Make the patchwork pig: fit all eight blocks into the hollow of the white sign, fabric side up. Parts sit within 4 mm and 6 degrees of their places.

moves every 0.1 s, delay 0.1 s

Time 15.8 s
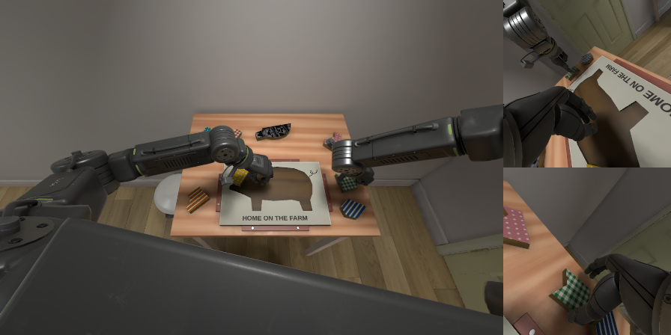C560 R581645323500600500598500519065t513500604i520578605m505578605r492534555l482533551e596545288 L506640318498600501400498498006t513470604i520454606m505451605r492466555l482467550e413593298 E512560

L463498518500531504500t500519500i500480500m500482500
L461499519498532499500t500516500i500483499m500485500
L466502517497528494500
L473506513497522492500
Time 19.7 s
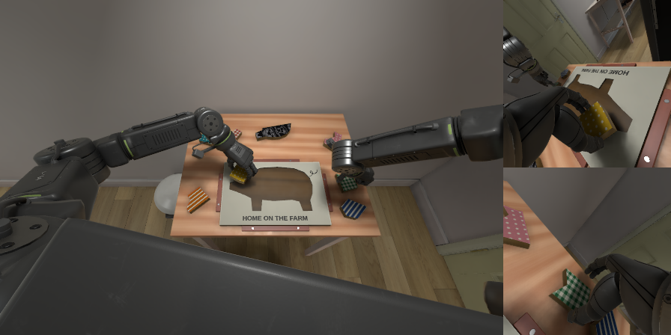C561 R581645323500600500598500519065t513500604i520578605m505578605r492534555l482533551e596545288 L491641327500600500410500544048t513492604i520433605m506432605r492466550l482467546e410587300 E512560

L550500474500476500500r499499498l500499499
L551503474500475500500
L546506477500477499500
L536509481500482499500
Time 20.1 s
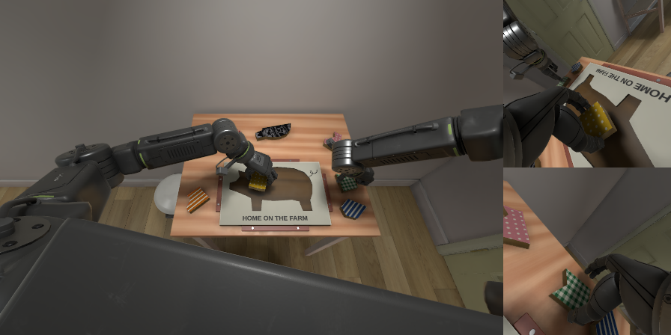C561 R581645323500600500598500519065t513500604i520578605m505578605r492534555l482533551e596545288 L506641320499600500402499521048t513492604i520433605m506432605r492466548l482466544e415591301 E512560

L525508487501487499500r500499499l500499499
L513505492
hold
hold
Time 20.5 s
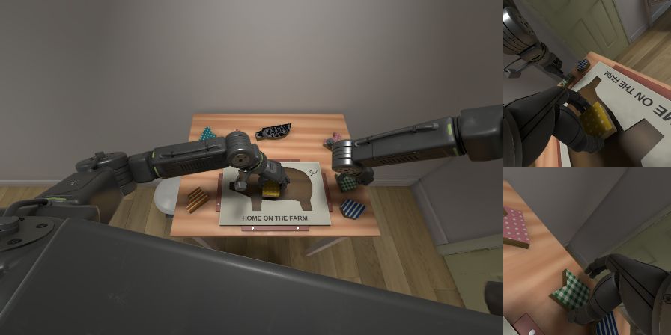C560 R581645323500600500598500519065t513500604i520578605m505578605r492534555l482533551e596545288 L516643315499600500400499504048t513492604i520433605m506432605r491465547l482465543e421597299 E512560

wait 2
L500500499
R499501500 L500501499498499499500
R499503501 L501503499497499499500
R499505501 L501505499
